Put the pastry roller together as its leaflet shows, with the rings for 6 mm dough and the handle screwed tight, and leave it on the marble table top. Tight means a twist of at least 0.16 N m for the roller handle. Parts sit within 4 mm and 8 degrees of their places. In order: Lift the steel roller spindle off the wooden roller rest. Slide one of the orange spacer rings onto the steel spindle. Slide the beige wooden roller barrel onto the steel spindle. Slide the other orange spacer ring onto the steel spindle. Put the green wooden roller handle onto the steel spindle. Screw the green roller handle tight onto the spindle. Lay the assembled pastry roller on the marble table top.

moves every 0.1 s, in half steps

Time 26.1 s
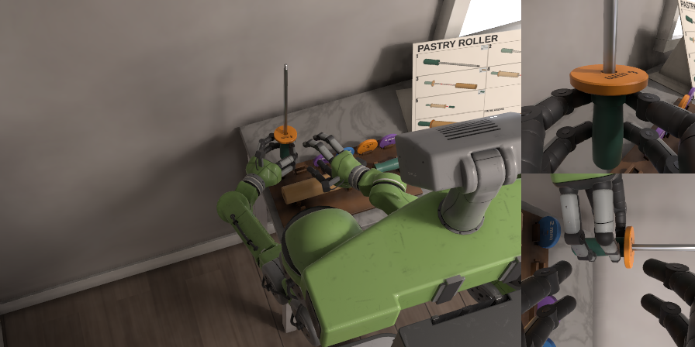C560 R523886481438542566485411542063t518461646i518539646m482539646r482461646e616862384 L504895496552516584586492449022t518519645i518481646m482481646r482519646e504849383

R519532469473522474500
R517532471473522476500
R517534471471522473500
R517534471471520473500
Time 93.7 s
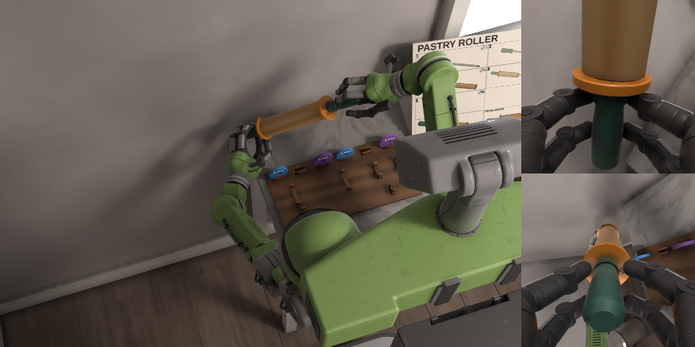C560 R540841491430568521570572499025t518479646i518520647m482520647r482479646e600852425 L484896507527500596569569480022t519520645i518482646m482481646r482519646e500856389

Rt500505500i500495500m500495500r500505500
Rt500505500i500495500m500495500r500505500
Rt500505500i500495500m500495500r500505500
Rt500505500i500495500m500495500r500505500
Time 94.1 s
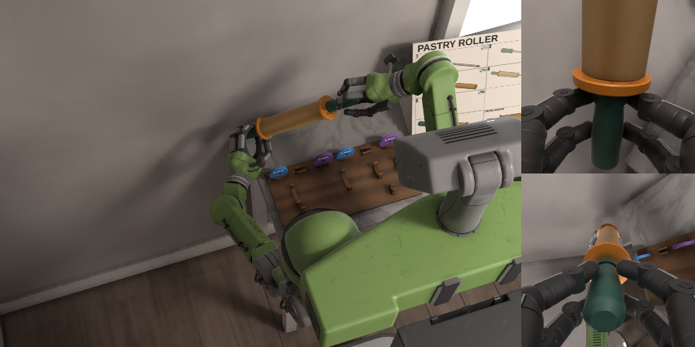C560 R540841491430568521570572499014t518485646i518515647m482515647r482484646e600852425 L484896507527500596569569480022t519520645i518482646m482481646r482519646e500856389

Rt500505500i500495500m500495500r500505500
Rt500505500i500495500m500495500r500505500
Rt500499500i500494500m500499500r500505500
Rt500501499i500498499m500498499r500502499
Rt500513494i500482491m500481491r500518491
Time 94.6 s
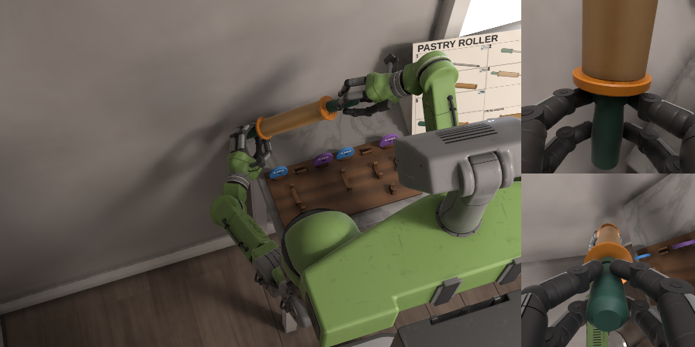C560 R540841491430568521570572499005t518489647i518509647m482511647r482489647e600852425 L484896507527500596569569480022t519520645i518482646m482481646r482519646e500856389

Rt500524487i500468479m500466479r500533479
Rt500530481i500460469m500459470r500541470
R503496497496504501500
R503496497472530508500i500462471m500465473
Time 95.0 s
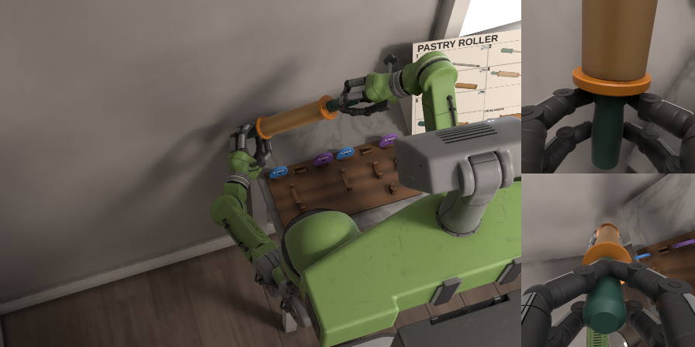C560 R540841491430568520569572497000t520496644i518506645m482504644r482493645e600852425 L484896507527500596569569480022t519520645i518482646m482481646r482519646e500856389

R503496497443556516500
R503496497430568521500
R505496497430570521500
R505498497430570521500
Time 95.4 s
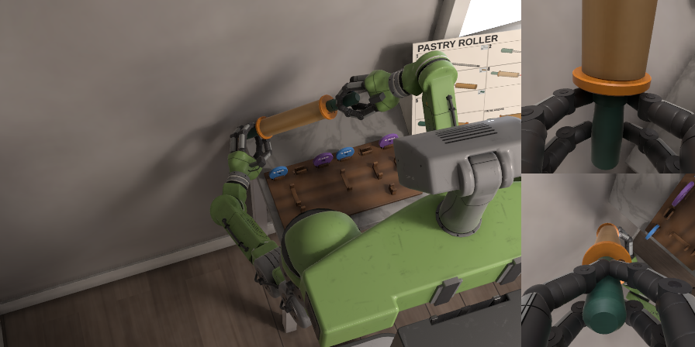C560 R540841491430568520543563436000t520496644i518505645m482504644r482494645e601850424 L484896507527500596569569480022t519520645i518482646m482481646r482519646e500856389

R505496497430570521500e502494498
R505496497428570519500t498525484
R502496498428570519500
R502496498430572521500
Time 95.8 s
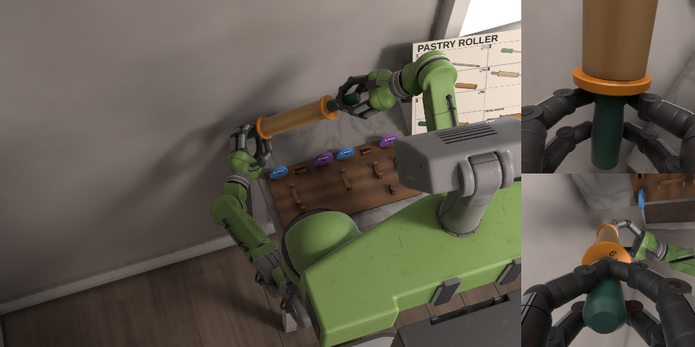C560 R540841491430569520491520402000t520496644i518506645m482504644r482494645e601848423 L484896507527500596569569480022t519520645i518482646m482481646r482519646e500856389

R505496497430572521500
R505496495428570521500
R505496497428570521500
R505496497430570521500
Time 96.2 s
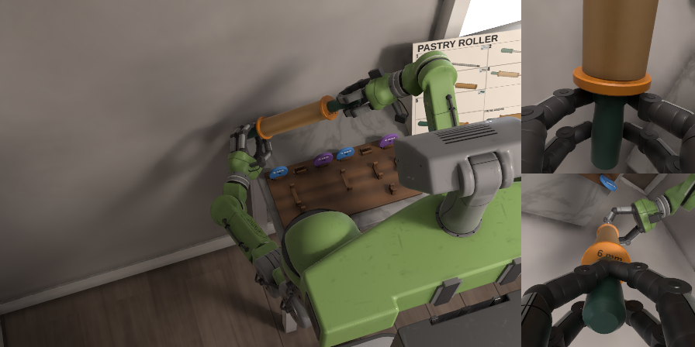C560 R540841491430568520443464426000t520496644i518506645m482504644r482494645e602846420 L484896507527500596569570480022t519520645i518482646m482481646r482519646e500856389

R505498497430570519500
R503496497428570521500e500490498
R503496497428570521500
R505496497428570521500
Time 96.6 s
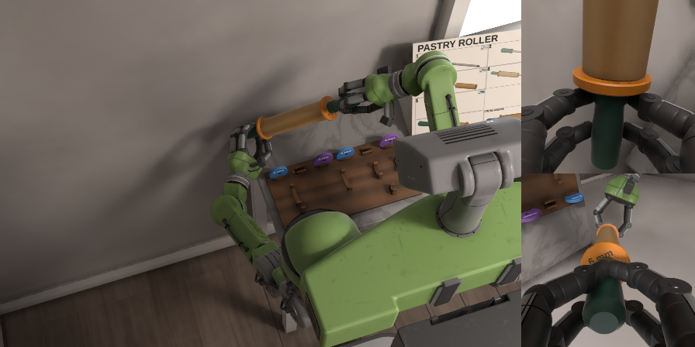C560 R540841491430568520429430492000t520496644i518505645m482504644r482494645e602843419 L484896507527500596569570480022t519520645i518482646m482481646r482519646e500856389

R505496497428570521500
R505496497430570521500
R505496497428570521500
R505496497428570521500
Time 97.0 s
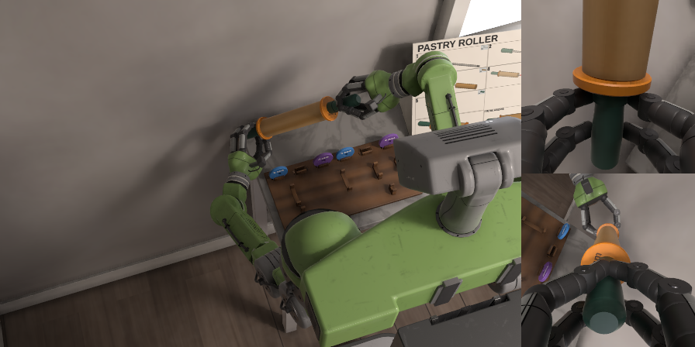C560 R540841491430568520456436563000t520496644i518505645m482504644r482494645e603840416 L484896507528500596569570480022t519520645i518482646m482481646r482519646e500856389

R505496497428570519500
R503496497430570521500
R503496497430570521500
R505496495428570521500
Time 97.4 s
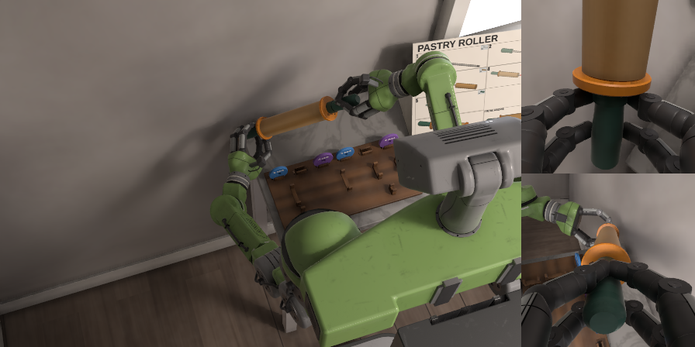C560 R540841492430568520508479597000t520496644i518505645m482504644r482494645e604836414 L484896507528500596569570480022t519520645i518482646m482481646r482519646e500856389

R505496495428570521500e503488497
R505496497430570521500e500498500
R505496497434566520500e500500502
R503496497458542513500
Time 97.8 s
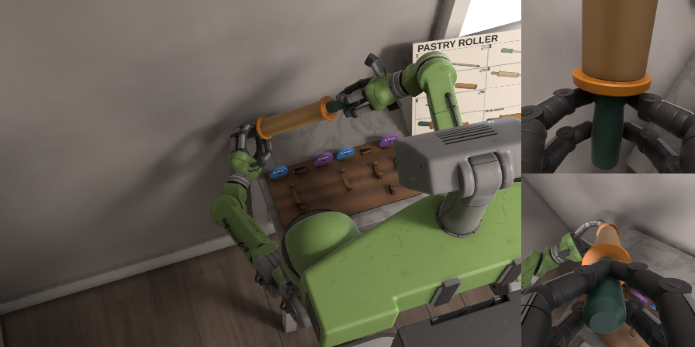C560 R540841491430568520555533577000t520496644i518505645m482504644r482494644e604834413 L484896507528500596569570480022t519520645i518482646m482481646r482519646e500856389

Rm500464472
Rt499497502i500501502m500502502r500498502
R505494497500500500500t499500502i500499502m500500502r500501502
hold
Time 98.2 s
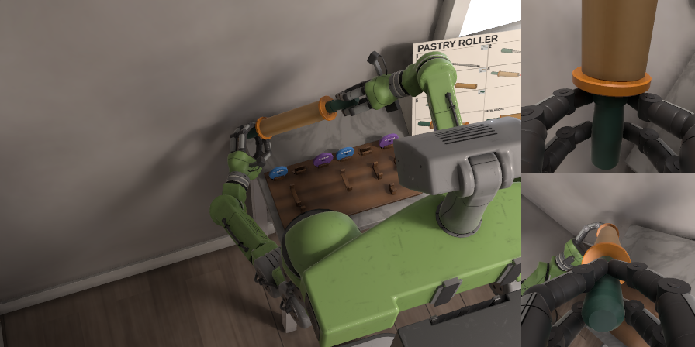C560 R540841491430568521559539571000t520493646i518507647m482506646r482493647e604834413 L484896507528500596569569480022t519520645i518482646m482481646r482519646e500856389

Rt498508496i500486493m500487494r500513494
R503498497496504501500t498520488i500471481m500471482r500529482
R503498497471530510500t498529479i500459466m500460467r500540467
R503498497449552515500t498530480i500458467m500460468r500541468
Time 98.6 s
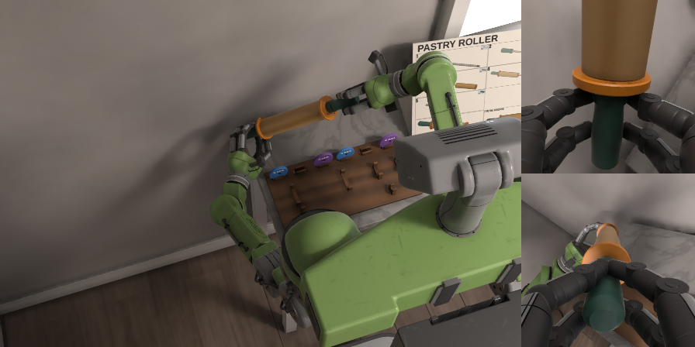C560 R540841491430568521564547562000t520495646i518505646m482505645r482495646e604833412 L484896507528500596569569480022t519520645i518482646m482480646r482519646e500856389

R503496497461538512500i500459468 Lt500468483i499539477m499543474
R503496497485514505500m500460469
hold
hold
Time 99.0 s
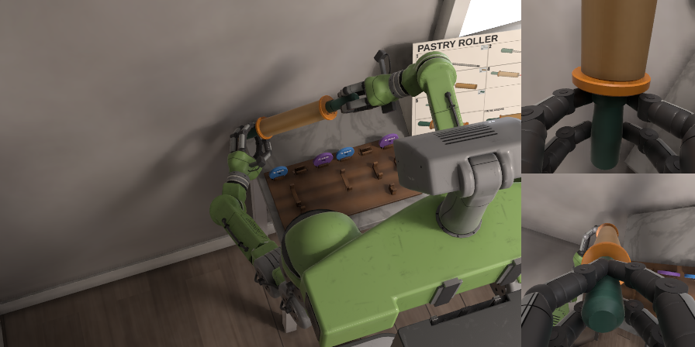C560 R540841491430568521570559541000t520495645i518504646m482505645r482496645e604832412 L484896507528500596569569480022t518520645i518482646m482480646r482518645e500856389

R503496497482518506500
R503496497469530510500
R503496497478522507500
Li499540477r499460477
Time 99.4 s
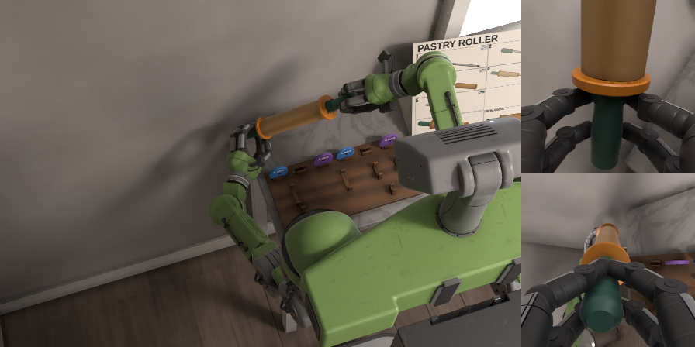C560 R540841492430568521571566523000t520495646i518504646m482505646r482496645e605830411 L484896507528500596569569479022t518520645i518482646m482480646r482518645e500856389

hold
hold
R503496497502500500500t498524484i500466474m500465474r500533475
R503496497504498499500t498502496i500491492m500490492r500509493
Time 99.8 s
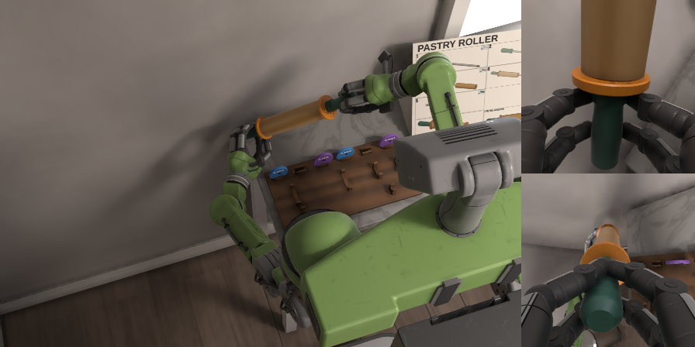C560 R540841491430568521571566523000t521494646i518504646m482505646r482496645e605831411 L484896507528500596569569479022t518520645i518482646m482480646r482518645e500856389

R505496497504494499500t499475501i500524501m500523501r500476501
R505494497507492497500t499468501i500537501m500535501r500464501
R505492495515486495500t499466501i500539502r500461501
R508490493526476493500t498475498i500521500r500469498 Lt500470484i499541476m499543473r499458475
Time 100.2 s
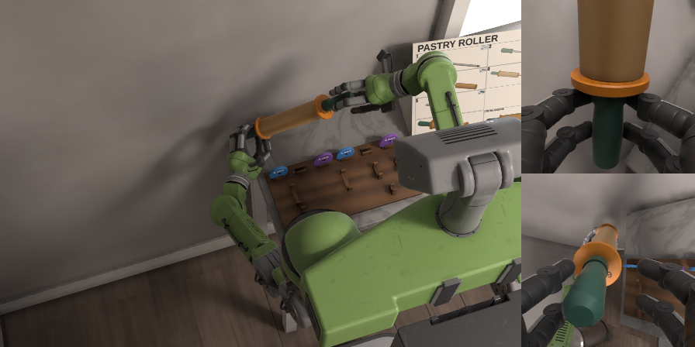C560 R540841491430568521571563532055t520464647i518534647m482533647r482467647e605831411 L484896507528500596570568480022t518519645i518482646m482481646r482519646e500856389

R514490493539462490500t498488499i500507500m500508500r500483498
R518486494548452486500t499501500r500499500 Li499539477m499543474r499459476
R524478491551452485500t500507501r500507501
R529472488544456487500t500506501
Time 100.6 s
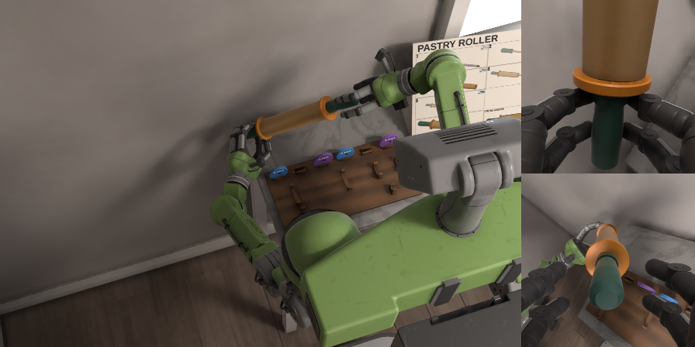C560 R544837490430568521556534575068t519457646i518541647m482541647r482456646e605832411 L484896507527500596569569480022t518520645i518482646m482481646r482519646e500856389

R534466487539460488500
R538464488537464490500
R531474488531476497500 L505496497497500495500
R523486491525488506500 L507496495496502491500
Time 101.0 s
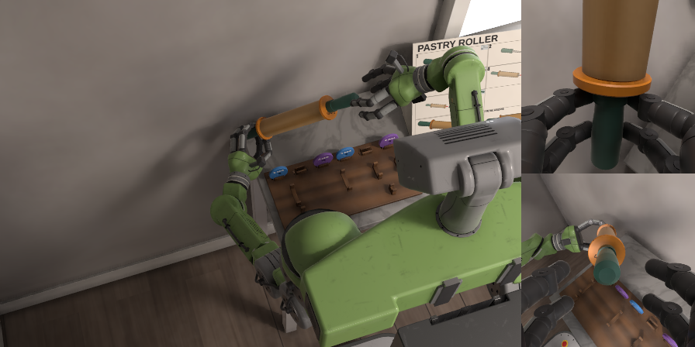C560 R551830488428565524539509592067t518459647i518541647m482541647r482458646e607832411 L484896507528501596570568479022t518520645i518482646m482481646r482519646e500856389

R512500492519500516500 L510494492493504486500
R501514494515510524500 L512492490490504481500
R486528499516516530500 L517492487489506477500
R469542503515518532500 L521492486488508473500
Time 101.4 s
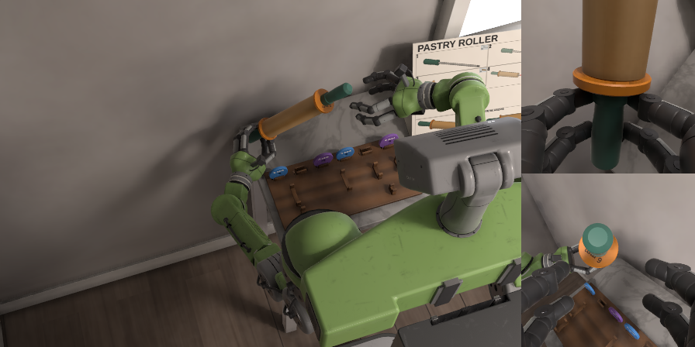C560 R549834488420547537544505589066t518459647i518541647m482541647r482458646e610841401 L488896505532504595577557472022t518520645i518482646m482481646r482519646e501856387

R454554506515518532500 L522492484485508468500
R445558508517518533500 L522492484483508467500
R439554507516518530500 L524494485483510467500i499539477m499543474r499459476
R436546504513514525500 L524494483485510468500t501469484i499540477m499543474r499459476
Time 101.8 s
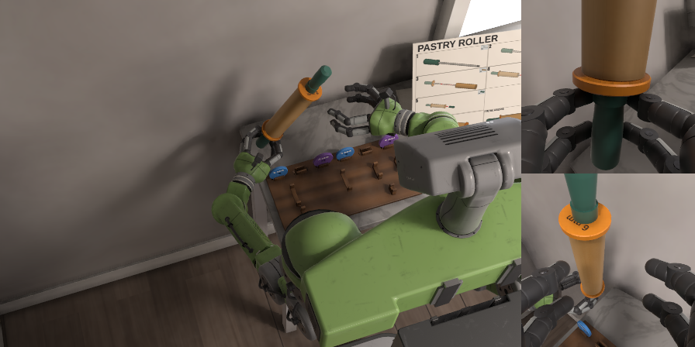C560 R538844491418527550553506585066t518459647i518541647m482541647r482458646e611851389 L492895503538508592585537462022t518520645i518482646m482481646r482519646e502855385

R432540501510512521500 L524492483485510468500i499540476m499543473r499459476
R431534499508510518500 L524492485484510470500
R429532499509510516500 L524492485484508470500
R433528499509508516500 L522494484486508472500i499540476m499543474r499459476
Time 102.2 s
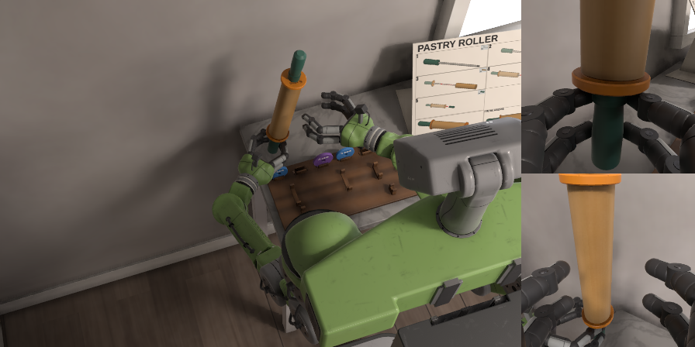C560 R521853492420510558559508580066t518459647i518541647m482541647r482458646e611856389 L498894499547509588588509453022t518520645i518482646m482481646r482519646e503854384

R447522497505506513500 L519492488489508477500i499540476m499543474r499459476
R464516496502504509500 L514494491492506482500i499540476m499543474r499459476
R480506498 L510494492495504487500i499540476m499543474r499459476
R495500497 L508494493495502493500i499540476m499543474r499459476
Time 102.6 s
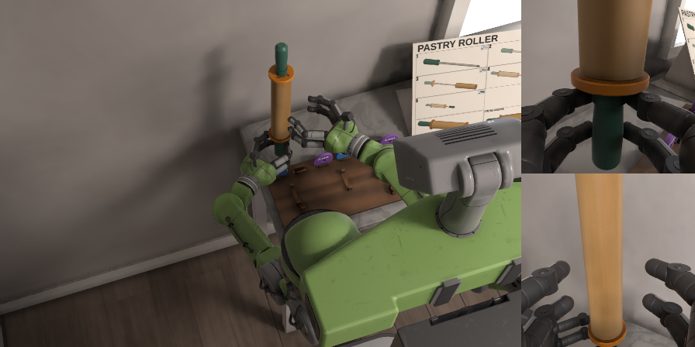C560 R514855492421505561561509579066t518459647i518541647m482541647r482458646e610858392 L500894497551509585586495449022t519520645i518481646m482481646r482519646e503853384

L505496495498502498500i499541475m499543473r499459475
hold
Li499541475m499543473r499459475
Li499541475m499543473r499459475
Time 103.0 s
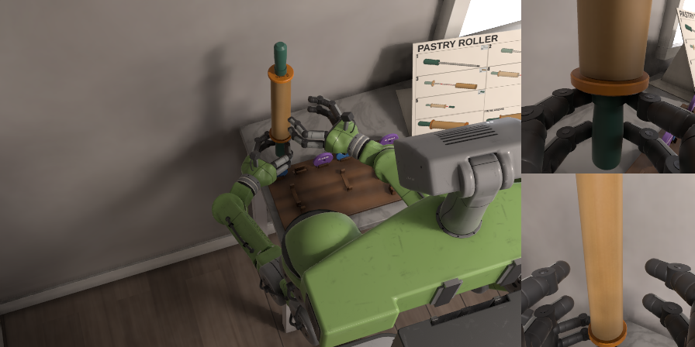C560 R515855492421505560561510579066t518459647i518541647m482541647r482458646e610858392 L501894497552509585586494449022t519519645i518481646m482481646r482519646e503853384

R500498500
R493498503502500500500 L502494498502500502500
R484498507
R475500513
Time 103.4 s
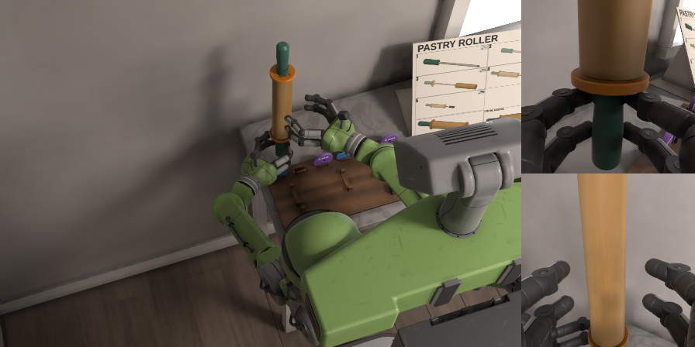C560 R512855494421505561561509579066t518459647i518541647m482541647r482458646e608858393 L501894497552509585586495449022t519519645i518481646m482481646r482519646e503853384

R465500519500500498500
R462500522
R465500521
R472500514
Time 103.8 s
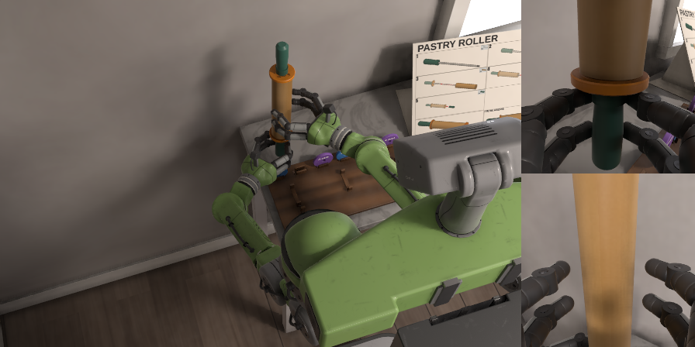C560 R504856499421505561561509579066t518459647i518541647m482541647r482458646e603857400 L501894497552510585586495449022t519519645i518481646m482481646r482519646e503853384

R482498508
R493498503
hold
R502498498
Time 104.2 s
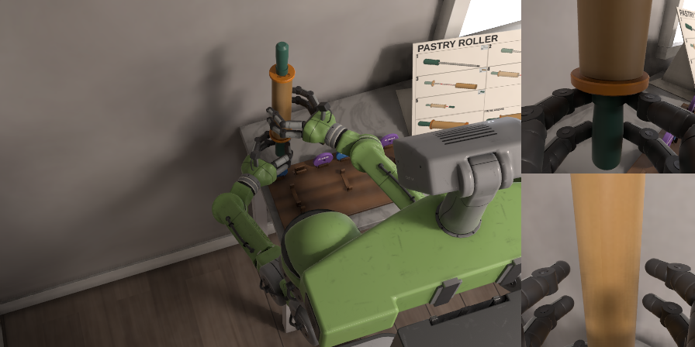C560 R502856500421505561561508579066t518459647i518541647m482541647r482458646e601856402 L501894497552509585586495449022t519519645i518481646m482481646r482519646e503853384

hold
Rt500503500i500497500m500497500r500503500
Rt500505500i500495500m500495500r500505500
Rt500505500i500495500m500495500r500505500
Rt500505500i500495500m500495500r500505500
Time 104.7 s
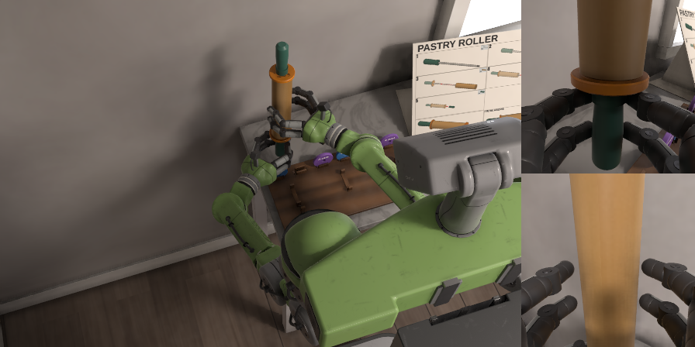C560 R502856500421505561561509579058t518463647i518537647m482537647r482462646e600856402 L501894497552509585586495449022t519519645i518481646m482481646r482519646e503853384

Rt500505500i500495500m500495500r500505500
Rt500505500i500495500m500495500r500505500
Rt500505500i500495500m500495500r500505500
Rt500505500i500495500m500495500r500505500
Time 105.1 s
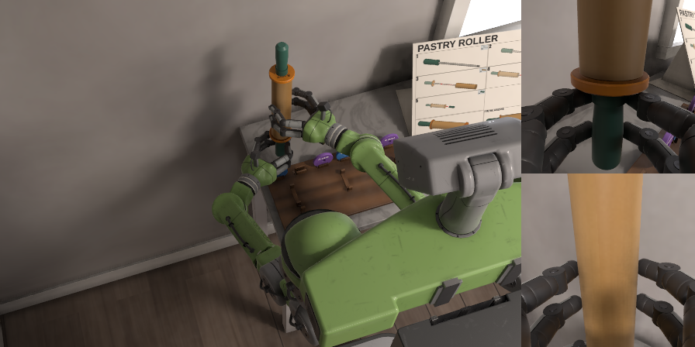C560 R502856500421505561561508579047t518469647i518532647m482532647r482468646e601856402 L501894497552509585586495449022t519519645i518481646m482481646r482519646e503853384

Rt500501500i500499500m500499500r500505500
Rt500501500i500499500m500498500r500501500
Rt500513497i500481495m500480495r500517496
Rt500526491i500463486m500463486r500534487
Rt500534485i500454477m500453477r500545478
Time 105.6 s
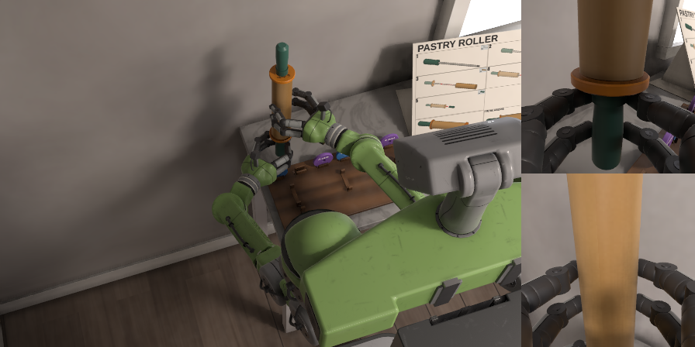C560 R502856500421505561561508579042t518471647i518529646m482529647r482471646e601856402 L501894497552509585586495449022t519520645i518482646m482481646r482519646e503853384

Rm500455477
Rt500532486
Rm500455477
hold
L500498498t500477490i499533483m499534482r499467484
L501498496t500492497i500512496m500513496r500488496
Lt500501500i500500501m500500501r500500501
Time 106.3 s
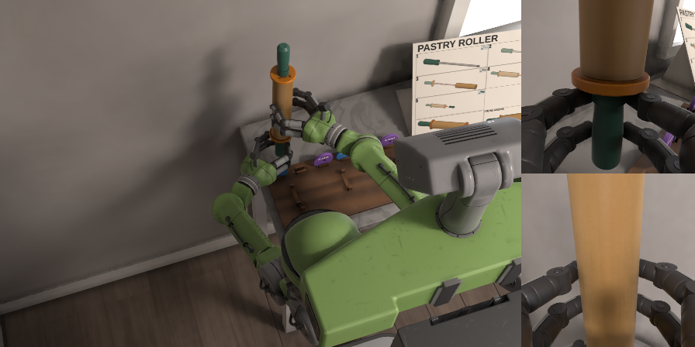C560 R502856500421505561561508579041t518472646i518529646m482529646r482472646e600856402 L501894497552509585586495449023t518520645i518481646m482480646r482519646e503853384

L501496496t500501500i500499500m500499500r500501500
R503496497 L499496496t500501500i500499500m500499500r500501500
L499498494t500501499i500499499m500499499r500501499
L500500490t500505500i500493500m500493500r500506500
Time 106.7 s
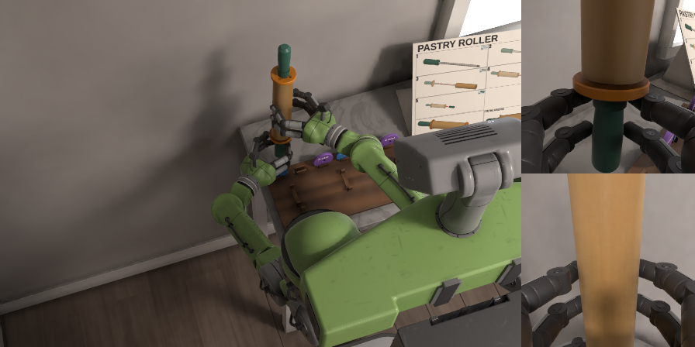C560 R502857500421506561561509579041t518473646i518529646m482529646r482472646e601856402 L500893496552509585586495449028t518523645i518479647m482478647r482522647e503853383

L494498482t500513501i500487500m500488500r500514500
R502494498502500498500 L488496473r500511500
R505494503504500493500 L482494461t500506501
R512496509503498486500 L477492454t500500501
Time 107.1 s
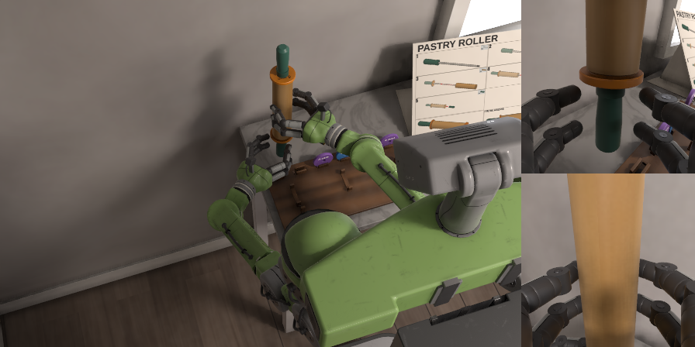C560 R502857501421507561561506579041t518472646i518529646m482529646r482472646e601856403 L497893491552509585586495449052t518535647i518467647m482467647r482534647e504853380

R521498515503494476500 L477490456500500500500t500499500
R526500522505492466500 L482490463
R531498527507490461500 L487490475
R532500530507490459500 L493492484
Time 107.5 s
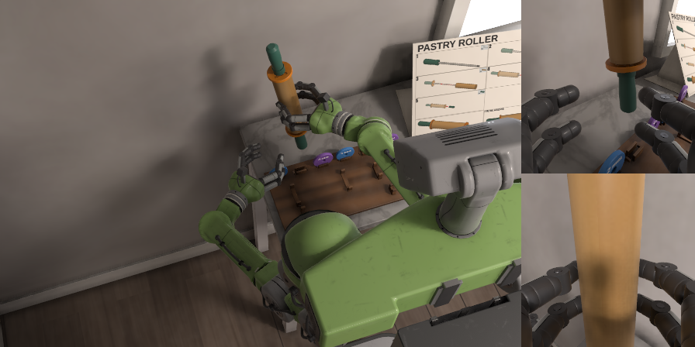C560 R507858505421523556555489583041t518472646i518529646m482529646r482472646e600852406 L493891483551510585586495449052t518534647i518466647m482466647r482534646e505853375

R532500530508490457500
R531498527506490456500 L501498496
R531500527505490458500
R529500527507490459500
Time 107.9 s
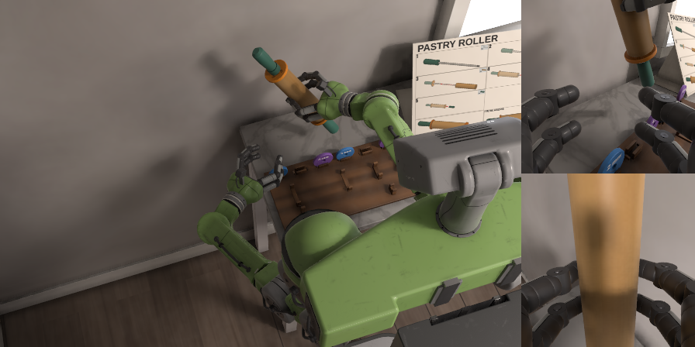C560 R514860512428546552542469585041t518472646i518529646m482529646r482472646e597847414 L492891483552509585586495449052t518534647i518466647m482466647r482534646e505853375

R531500527508490457500
R529504525507490459500
R526522522507490459500
R524542522507490459500
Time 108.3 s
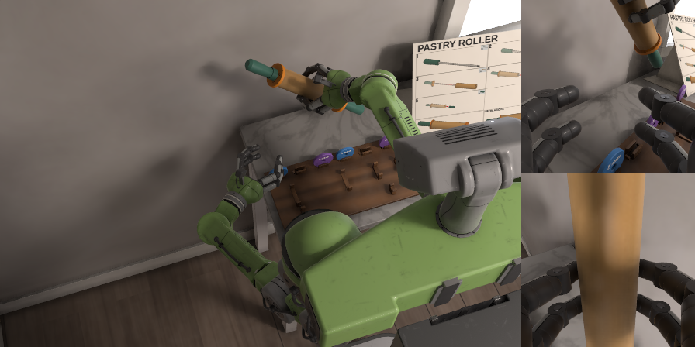C560 R520864518442564550522454586041t518472646i518529646m482529646r482472646e593842422 L492891483552509585586495449052t518534647i518466647m482466647r482534646e505853375

R520564519507492459500
R517580514507492461500
R518588512507490461500
R517590514509490461500
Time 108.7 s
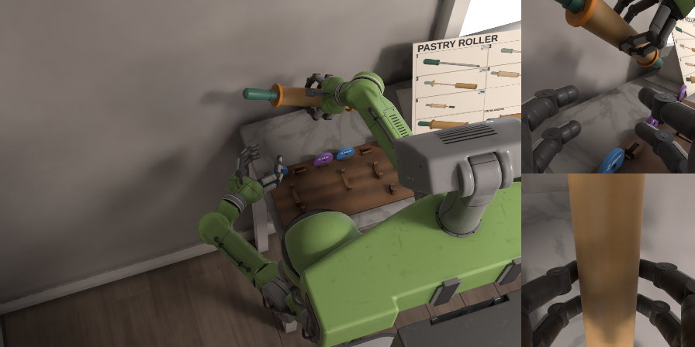C560 R524882523460577549501447585041t519472646i518529646m482529646r482472646e589842426 L492891483551509585586495449052t518534647i518466647m482466647r482534646e505853375

R515590514509492461500
R516590512506492462500
R514586509507492469500
R511580505505494477500
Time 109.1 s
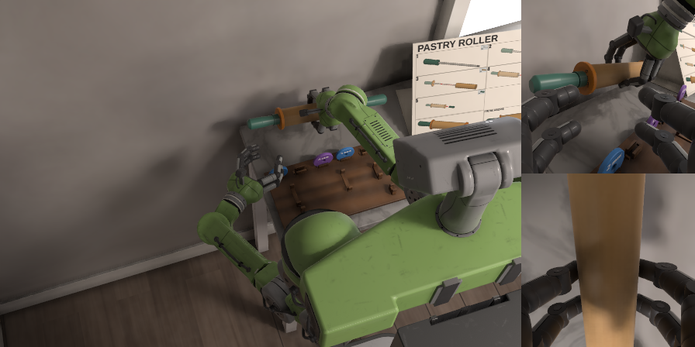C560 R528903527479583551480445581041t519472646i518529646m482529646r482472646e584842430 L492891483551509585586495449052t518534647i518466647m482466647r482534646e505853375

R506572499503496484500
R504562499
R503548497
R503534497
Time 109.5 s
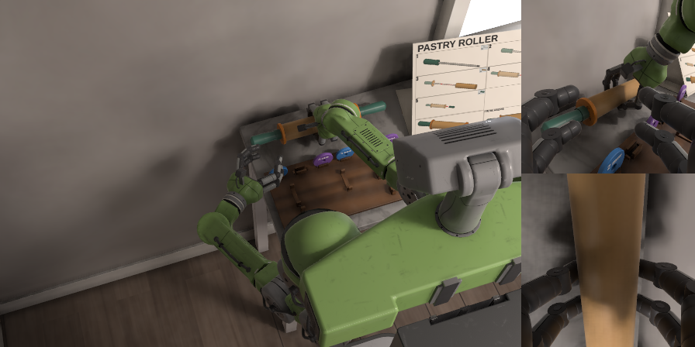C560 R529918527484584551475446580041t519472646i518529646m482529646r482472646e581843433 L492891483551509585586495449052t518534647i518466647m482466647r482534646e505853374

R501518496
R501508496
hold
hold
